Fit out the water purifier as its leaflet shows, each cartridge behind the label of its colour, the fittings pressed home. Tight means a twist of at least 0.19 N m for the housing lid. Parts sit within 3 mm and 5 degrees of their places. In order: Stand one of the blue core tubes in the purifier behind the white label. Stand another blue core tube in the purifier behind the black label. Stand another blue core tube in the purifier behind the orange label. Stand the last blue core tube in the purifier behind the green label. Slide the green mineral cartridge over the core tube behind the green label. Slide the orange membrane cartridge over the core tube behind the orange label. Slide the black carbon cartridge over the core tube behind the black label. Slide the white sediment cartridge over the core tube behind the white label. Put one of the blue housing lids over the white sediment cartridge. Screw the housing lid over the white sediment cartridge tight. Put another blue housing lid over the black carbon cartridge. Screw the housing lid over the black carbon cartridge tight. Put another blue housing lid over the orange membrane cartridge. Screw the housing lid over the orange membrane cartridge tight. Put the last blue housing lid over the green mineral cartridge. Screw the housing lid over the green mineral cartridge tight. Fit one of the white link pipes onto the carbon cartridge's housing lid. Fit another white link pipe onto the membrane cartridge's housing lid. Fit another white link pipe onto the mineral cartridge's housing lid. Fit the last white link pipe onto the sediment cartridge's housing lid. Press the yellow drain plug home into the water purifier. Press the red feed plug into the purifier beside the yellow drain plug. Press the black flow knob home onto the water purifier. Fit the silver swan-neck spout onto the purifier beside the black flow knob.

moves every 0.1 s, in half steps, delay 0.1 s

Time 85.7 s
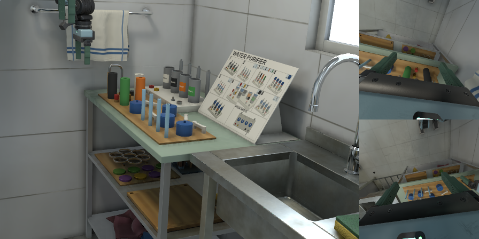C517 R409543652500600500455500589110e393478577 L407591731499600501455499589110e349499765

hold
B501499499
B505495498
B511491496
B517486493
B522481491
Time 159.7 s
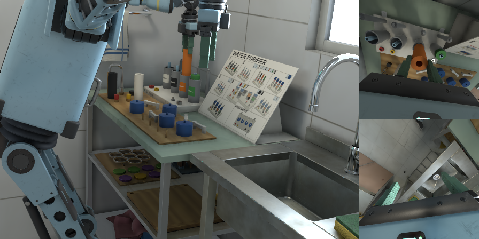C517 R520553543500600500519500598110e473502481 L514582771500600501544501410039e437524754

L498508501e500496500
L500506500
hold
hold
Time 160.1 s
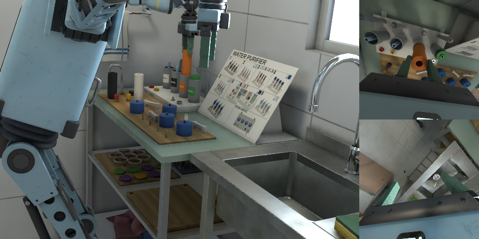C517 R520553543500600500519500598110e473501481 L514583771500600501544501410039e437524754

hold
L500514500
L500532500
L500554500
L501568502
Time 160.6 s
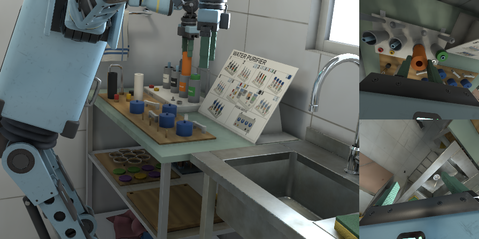C517 R520553543500600500519500598110e473501481 L514587771500600501544501410039e438526754

L501570502
L500562500
L502546499
L500530500
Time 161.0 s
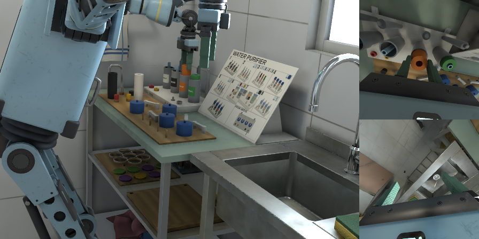C517 R520553543500600500519500598110e473501481 L513602771500600501544501410039e439531754

L500516500
L500510500500500500513
hold
hold
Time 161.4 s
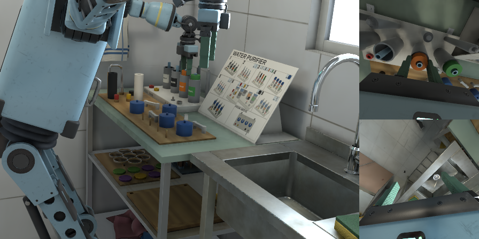C517 R520553543500600500519500598110e473501481 L513605771500600501544500410048e440532754

L500500500
hold
hold
L500482500
L497462499
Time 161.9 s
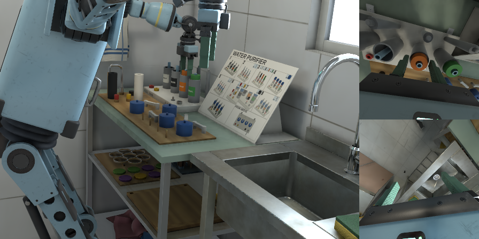C517 R520553543500600500519500598110e473501481 L513604771500600501544501410052e439532754

L487442498
L465434498500498500510
L433438497500492500500e423474517
L401452495500484500500
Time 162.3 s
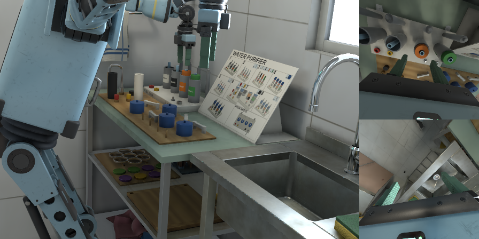C517 R520553543500600500519500598110e473501481 L506591770500600501546501411062e429527757

L381468494498478501500
L375480494498474501500
L374490492498472501500
L371496491498470501500
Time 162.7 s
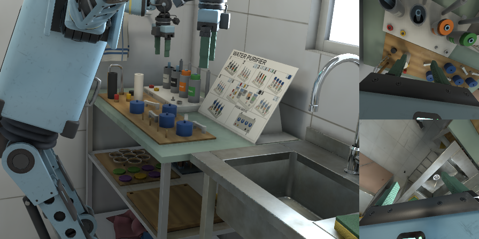C517 R520553543500600500519500598110e473501481 L480585769501600501562500421062e402531758

L372500493498470501500
L372506493498472501500e385540463
L372516493499474503500e388542453
L376526494499476503500e395542444
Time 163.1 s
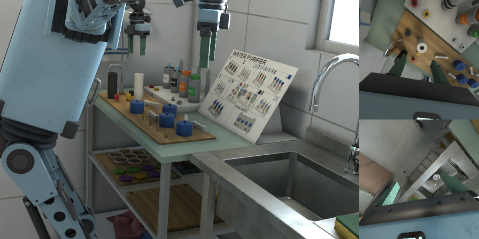C517 R520553543499600500519500598110e473502481 L452587768501600501577500436062e376539750

L398540494498482501500e415530446
L424556496499490503500e437520455
L457556499e465512472
L485548499
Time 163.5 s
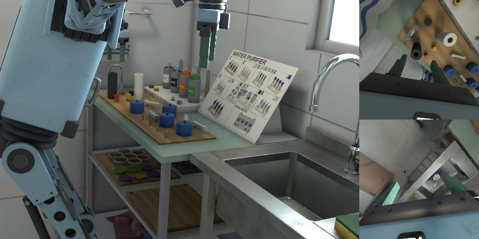C517 R520553543500600500519500598110e473502481 L435597768500600500582500443062e362544741

L498530501500500500500
L500516500
hold
L500502500
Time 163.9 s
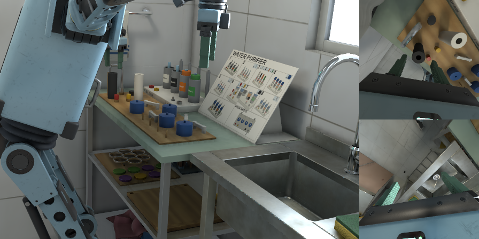C517 R520553543500600500519500598110e473502481 L434601768500600500582500443062e361544741

hold
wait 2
L499518496500498500500
L496536495
L497542497
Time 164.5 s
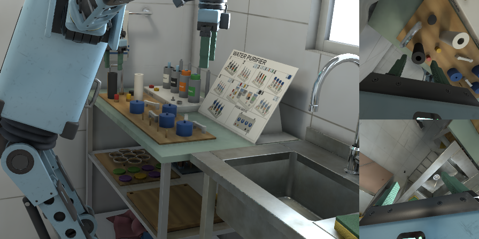C517 R520553543500600500519500598110e473502481 L434605767500600500583500444062e361544741

L497536499
L500526500e500508500
L500516500
hold
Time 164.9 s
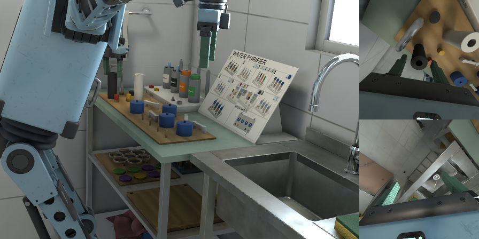C517 R520552543500600500519500598110e473501481 L434611767500600500583500444062e362545741

hold
hold
L500500500500500500460
L500500500500500500460
L500500500500500500460
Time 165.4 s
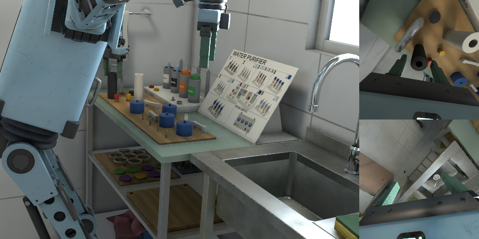C517 R520553543500600500519500598110e473502481 L434612767500600500583500444052e362545741

L500500500500500500460
L500500500500500500490
L500500500500500500490
L500500500500500500490
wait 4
L500482500
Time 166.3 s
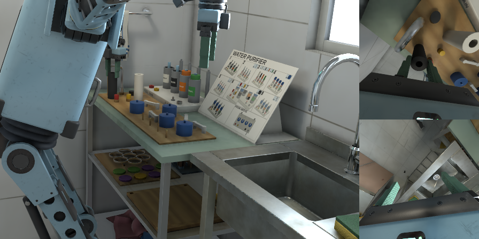C517 R520553543500600500519500598110e473502481 L434612767500600500583500444039e362545741

L503460501
L512432504e506498504
L524408508500504500500e518494515
L544398516500510500500e543488531
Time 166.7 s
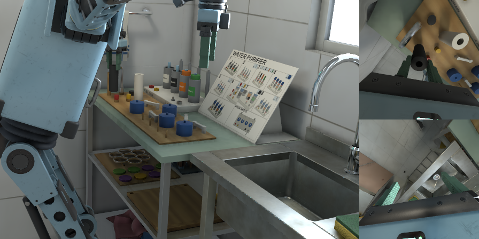C517 R520553543500600500519500598110e473502481 L436598768500600500582500443039e363544742

L566398523498514501500e565476545
L580410528498520501500e583470553
L593416533500526500500e593464552
L600428534502528499500
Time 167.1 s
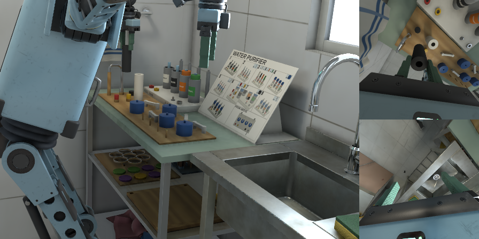C517 R520553543500600500519500598110e473501481 L453577774500600499573499432039e380537752

L604434535502528499500
L607440538502530499500
L610446539500530500500
L610456539502528499500
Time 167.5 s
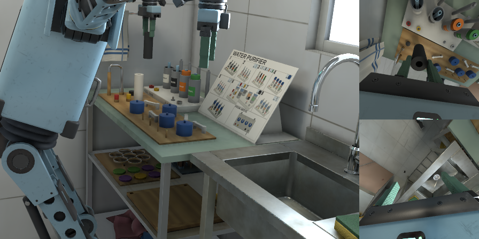C517 R520553543500600500519500598110e473502481 L477564781500600499556499417039e405528758

L605470537502526499500
L587496530502518499500e593470492
L564520524502508499500
L533534516
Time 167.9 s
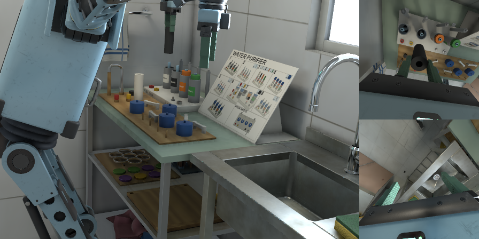C517 R520553543500600500519500598110e473502481 L496562787500600499544499410039e426521757

L512542509
L501534504502500499500
L498520501
hold
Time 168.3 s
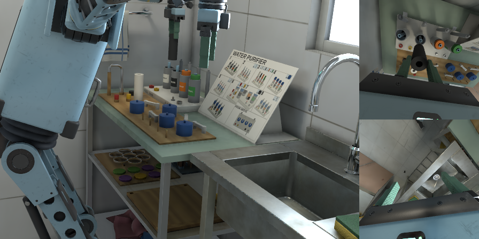C517 R520553543500600500519500598110e473502481 L498569788500600500544500410039e427523757

hold
L500500500
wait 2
L515506499505500502500
L529512498513500506500
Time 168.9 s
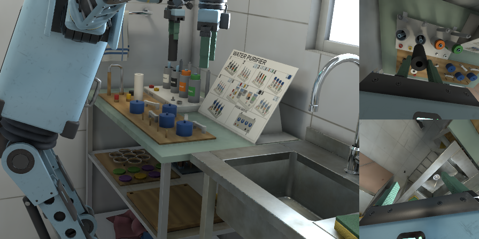C517 R520553543500600500519500598110e473502481 L499570788499600501544501410039e428523757

L538516495516500509500
L538518495516500509500
L525518498510500505500
L509516501504500501500
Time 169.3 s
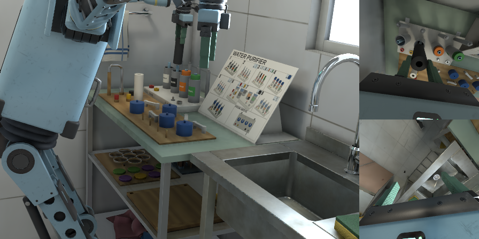C517 R520553543500600500519500598110e473502481 L506574787494599512543513411039e436523755

L501512502
L499508503
L499504503
L498502505
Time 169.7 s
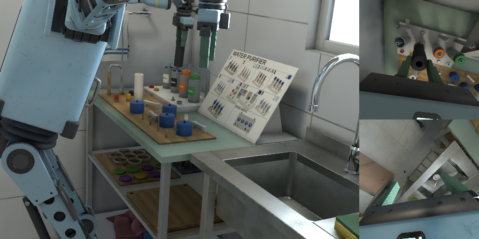C517 R520553543500600500519500598110e473502481 L506576787494599512543514411039e436524755

L496502506
L496504508
L496506512494500496500
L493508515487500494500
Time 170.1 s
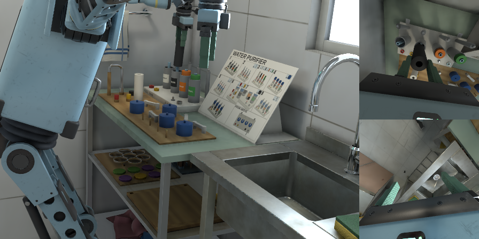C517 R520553542500600500519500598110e473502481 L505576788495599510543511411039e436524755

L493512515487500492500
L496518512487500492500
L496524508492500495500
L499530503
